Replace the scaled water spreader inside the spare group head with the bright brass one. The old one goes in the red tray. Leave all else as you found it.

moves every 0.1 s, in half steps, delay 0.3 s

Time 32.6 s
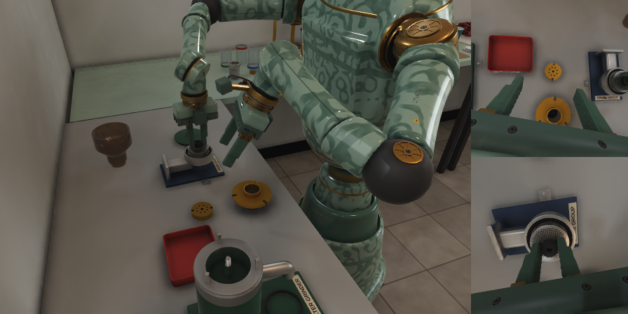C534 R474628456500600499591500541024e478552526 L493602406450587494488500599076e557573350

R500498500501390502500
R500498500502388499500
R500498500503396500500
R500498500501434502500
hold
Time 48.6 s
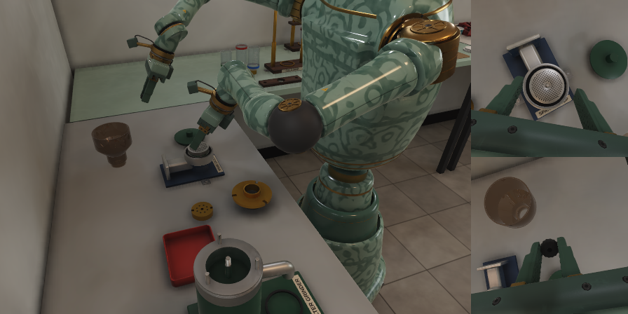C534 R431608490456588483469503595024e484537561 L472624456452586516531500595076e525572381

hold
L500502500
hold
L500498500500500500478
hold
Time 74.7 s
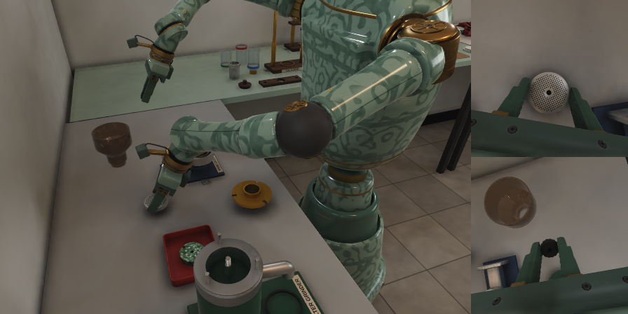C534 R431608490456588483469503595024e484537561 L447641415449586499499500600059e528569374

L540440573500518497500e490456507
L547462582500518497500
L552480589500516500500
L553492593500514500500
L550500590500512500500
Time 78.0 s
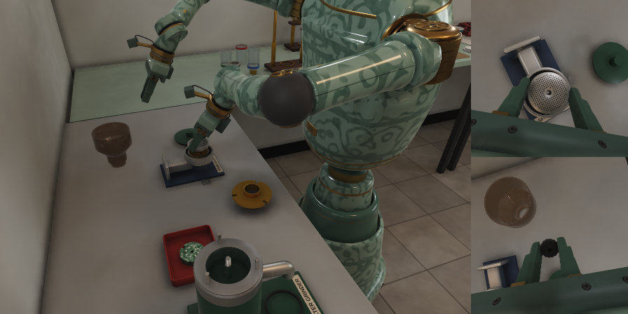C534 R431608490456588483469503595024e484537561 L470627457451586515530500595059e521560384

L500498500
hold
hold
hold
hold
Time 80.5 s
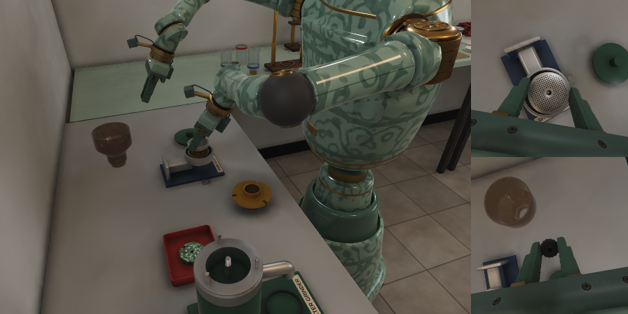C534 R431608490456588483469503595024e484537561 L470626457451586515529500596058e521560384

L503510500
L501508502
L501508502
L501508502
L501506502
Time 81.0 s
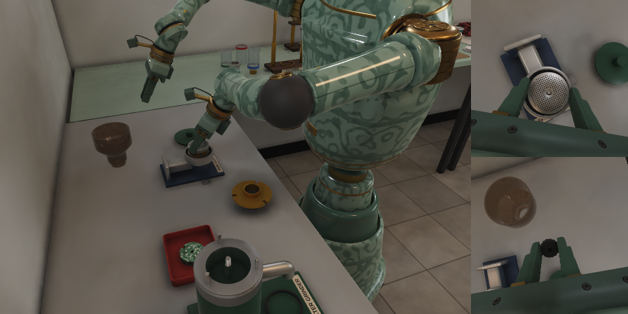C534 R431608490456588483469503595024e484537561 L470628457451586514528500596058e521561384

hold
hold
L501500502502500499516
hold
hold
hold
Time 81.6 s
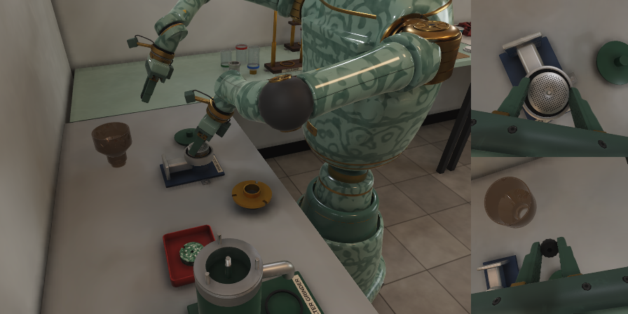C534 R431608489456588483469503595024e484537561 L470630457451586514528500596058e521562385

hold
hold
L502490499
L502480499
L500470500
L500462497
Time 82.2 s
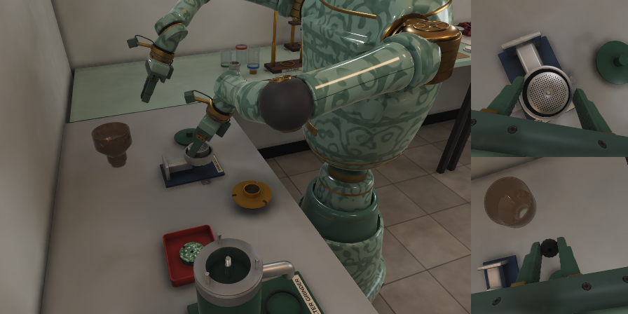C534 R431608490456588483469503595024e484537561 L470630457452586515528499596074e521562384

L504450489500496500500
R503498498 L512442476500490500500
R519498486502496496500 L519436458499484498500
R538500471506490491500 L525434443499480498500
R558500454509484486500 L531446429500480500500
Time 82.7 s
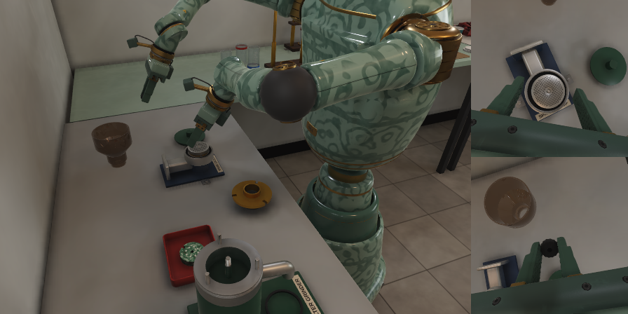C534 R431608490456588483469503595024e484537561 L471620455451586514526499596074e521557383

R573500440512482483500 L536464418500480500500
R579500432513480480500 L539480413499482498500e550476437
R582500433513478480500 L541492409499482498500e557482437
R583502434513480480500 L541498409499484498500
R580506434511482482500 L541500411499484498500
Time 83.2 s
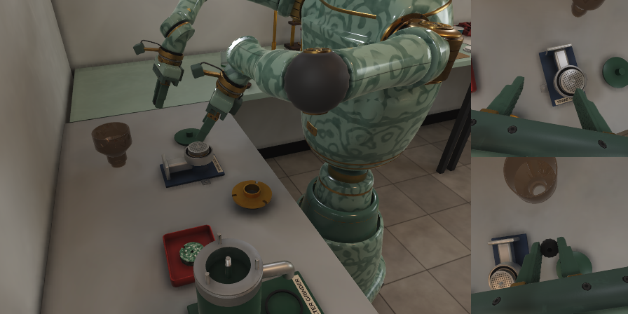C534 R445608478468594485458500591024e482534554 L479606438450586505509499600074e529547370

R577520439512480479500 L540500414499484498500
R569530448512478479500 L536500422499484498500
R553544460511478482500 L528500441500488500500
R536554475510482483500 L520500460498492501500
R522550489508488487500 L510500480
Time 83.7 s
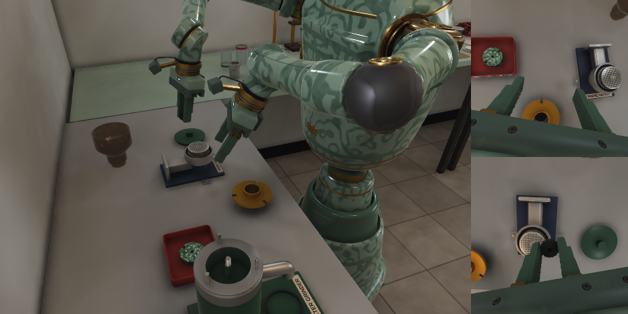C534 R466612461488599493441499581024e480533535 L489605414450587498494500600074e547545353

R511536494504494495500 L502500493499498498500
R506518498
R503506500500500500500
hold
R500498500
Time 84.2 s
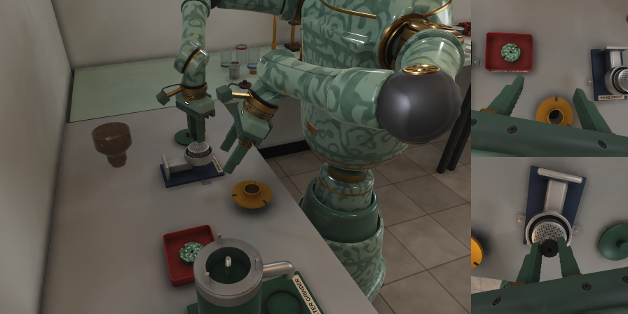C534 R474623456500600499432501573024e479540524 L493606406450586495489500599074e556545348

hold
R500498500
hold
R500498503
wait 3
R500502500
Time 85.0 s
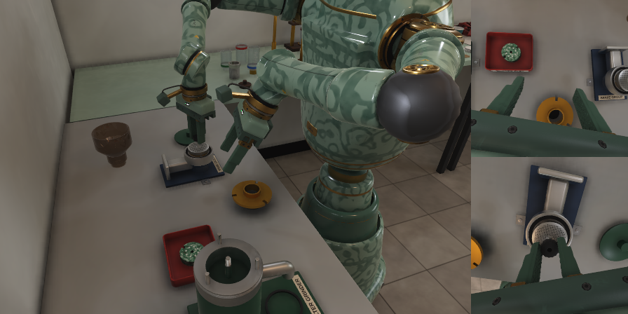C534 R474624456500600499432501573024e479541523 L493606406450587494489500599074e556545348

R502506499
R502510499
R500510500
R500508500
R501508502
R501508502
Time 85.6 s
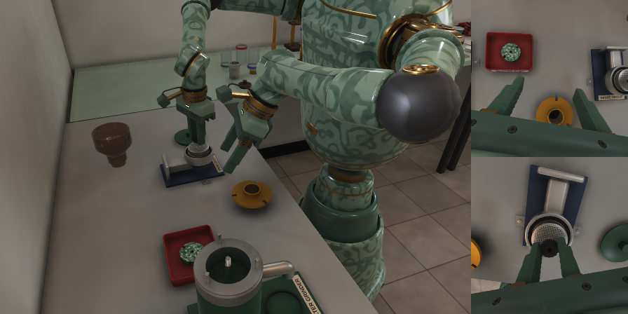C534 R474625456500600499432501573024e479542523 L493606406450587494489500599074e556545348

R502508499
R502506499
hold
R501500502
hold
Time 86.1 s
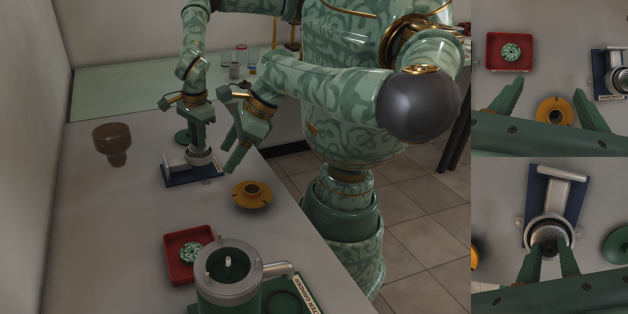C534 R474628456500600499432501573024e478543523 L493606406450587494489500599074e556545348

hold
R501500502500546500500
R501502502500592500500
R503502500498608501500
R503502500498610501500
R503502500497610500500
R503502500497610500500
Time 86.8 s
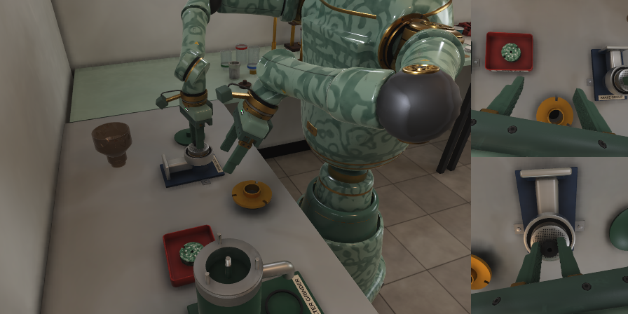C534 R474628456500600499451501587024e478544523 L493606406450587494489500599074e556545348

R503502500497612500500
R503502500497612500500
R504502499497610500500
R503502498497610500500
R503502498497610500500
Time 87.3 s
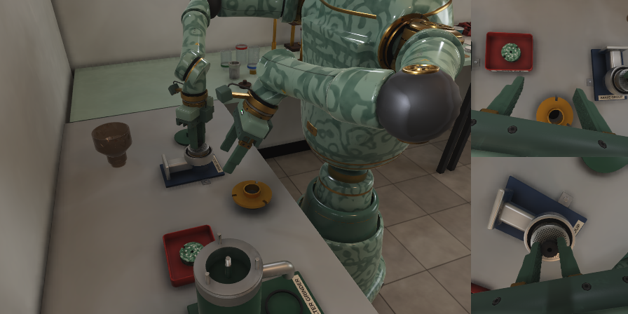C534 R473628456500600499558501581024e478548525 L493606406450587494489500599074e556545348

R503502498498612501500
R503502498498612501500
R503502498498610501500
R503502498498610501500
R503502498498612501500
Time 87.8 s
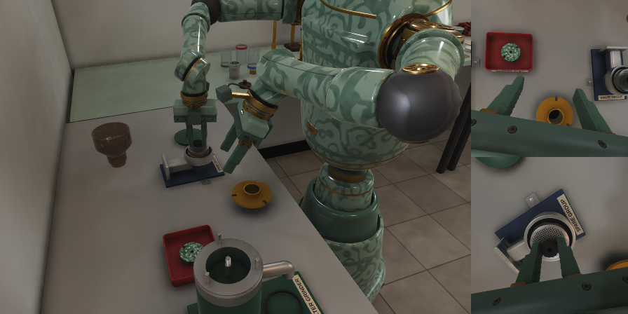C534 R474628456500600499600500490024e478553526 L493606406450587494489500599074e556545348

R503502498498612501500
R503502498498612501500
R503502498498610501500
R503504498497610500500
R503504498497610500500
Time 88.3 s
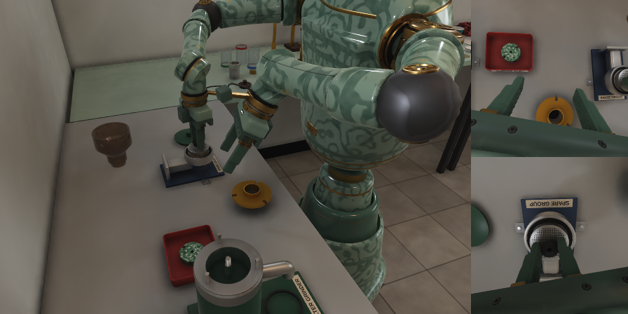C534 R474628456500600499542499409024e478558527 L493606406450587494489500599074e556545348

R503504498497612500500
R503504498497612500500
R503504498497612500500
R503504498497610500500
R504504499497602500500
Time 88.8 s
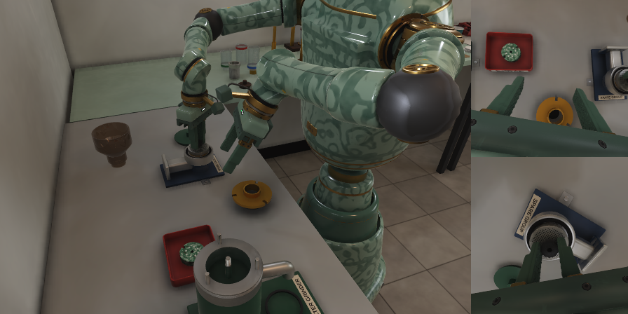C534 R473628456500600499443499418024e479565528 L493606406450587494489500599074e556545348

R504504499500564500500
R504504499500524500500
hold
hold
R500500500500500500500
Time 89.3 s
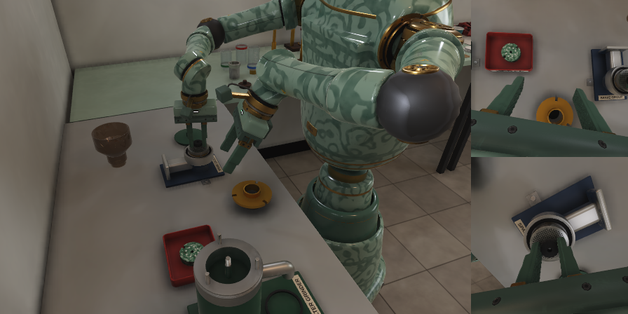C534 R473628456500600499400500491024e480571529 L493606406450587494489500599074e556545348

hold
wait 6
R500500500500492500510
R503502500499452498509
R504502499499412498500
R503500500500394500500
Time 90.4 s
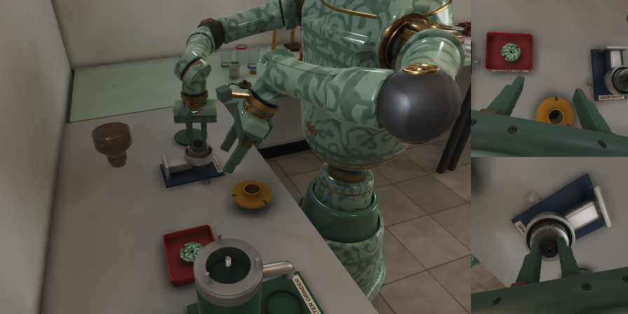C534 R473628456500600499400500495024e480571529 L493606406450587494489500599074e556545348

R502498499501390502500
R500498500501390502500
R501498502502390499500
R501498502502390499500
R500498500500390500500
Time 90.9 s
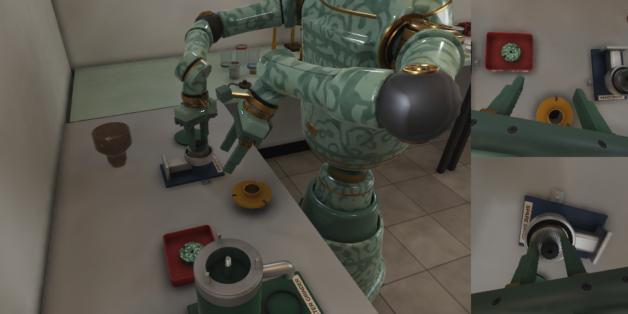C534 R474628456500600499438499422033e479566529 L493606406450587494489500599074e556545348

R500498500500390500500
R500498500500390500500
R500498500500390500500
R501498502500390500500
R501498502502390499500
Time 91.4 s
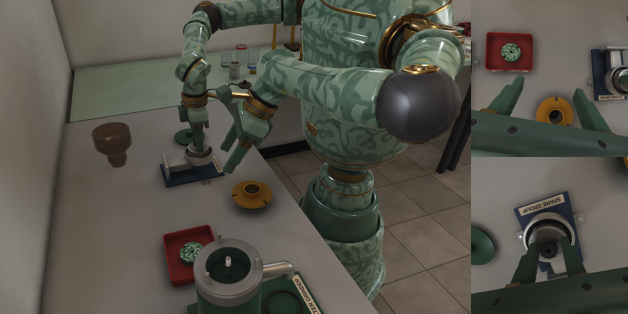C534 R474628456500600499536499407033e478559527 L493606406450587494489500599074e556545348

R500498500503390500500
R500500500500392500500
R500498500500390500500
R500498503500390500500
R500498500500390500500
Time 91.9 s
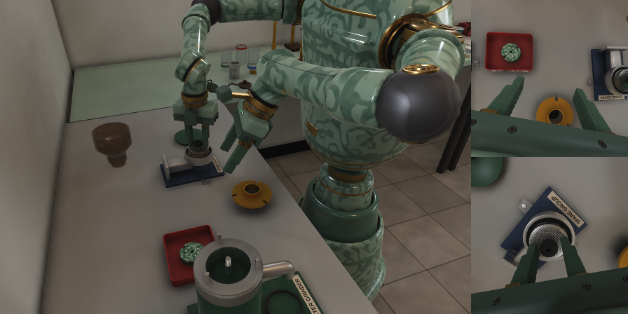C534 R474628456500600499599500484033e478553526 L493606406450587494489500599074e556545348

R500498500502390499500
R500498500503390500500
R503498500500390500500
R501498502500390500500
R500498500500392500500
